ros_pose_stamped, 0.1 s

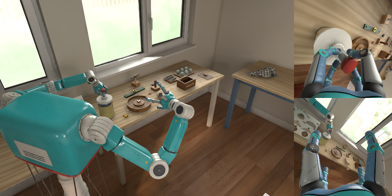R 369 -429 502, 59 80 -11, 80 -60 -7, 126, tips 0 -73 123, 72 0 123, 0 72 123, -72 0 123. L 649 141 244, 44 -9 -89, 77 55 32, 30, tips 0 21 122, 22 0 123, 0 -22 123, -22 0 123. Base. Camera -516 -732 1103, 77 32 -55, 36 -93 -4
right_pose: {position: {x: 0.3687, y: -0.4293, z: 0.5019}, orientation: {x: -0.678, y: -0.312, z: -0.583, w: 0.322}}
right_gripper: {position: 0.1261}
right_thumb: {thumb_x: 0.0000, thumb_y: -0.0726, thumb_z: 0.1232}
right_index: {index_x: 0.0724, index_y: 0.0000, index_z: 0.1233}
right_middle: {middle_x: 0.0000, middle_y: 0.0724, middle_z: 0.1233}
right_ring: {ring_x: -0.0724, ring_y: 0.0000, ring_z: 0.1233}
left_pose: {position: {x: 0.6493, y: 0.1412, z: 0.2437}, orientation: {x: 0.471, y: 0.851, z: 0.068, w: 0.219}}
left_gripper: {position: 0.0302}
left_thumb: {thumb_x: 0.0000, thumb_y: 0.0213, thumb_z: 0.1224}
left_index: {index_x: 0.0217, index_y: 0.0000, index_z: 0.1228}
left_middle: {middle_x: 0.0000, middle_y: -0.0223, middle_z: 0.1226}
left_ring: {ring_x: -0.0216, ring_y: 0.0000, ring_z: 0.1228}
base: {forward: 0.0000, left: 0.0000, turn_left: 0.000}

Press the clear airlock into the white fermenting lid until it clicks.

right_pose: {position: {x: 0.3688, y: -0.4290, z: 0.5019}, orientation: {x: -0.678, y: -0.312, z: -0.583, w: 0.322}}
right_thumb: {thumb_x: 0.0000, thumb_y: -0.0725, thumb_z: 0.1232}
left_pose: {position: {x: 0.6490, y: 0.1419, z: 0.2439}, orientation: {x: 0.471, y: 0.852, z: 0.069, w: 0.219}}
left_gripper: {position: 0.0340}
left_thumb: {thumb_x: 0.0000, thumb_y: 0.0243, thumb_z: 0.1224}
left_index: {index_x: 0.0237, index_y: 0.0000, index_z: 0.1228}
left_middle: {middle_x: 0.0000, middle_y: -0.0243, middle_z: 0.1226}
left_ring: {ring_x: -0.0236, ring_y: 0.0000, ring_z: 0.1228}
